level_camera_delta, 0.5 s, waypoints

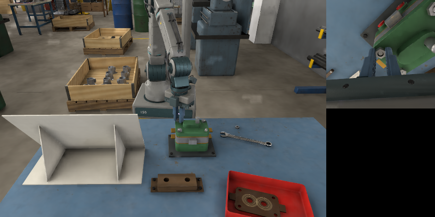R 58 514 790, 0 100 0, 80 0 -60, 16. Base. Camera 635, -1 51 86, 100 1 0

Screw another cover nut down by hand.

R499500501500636500484 B500500500
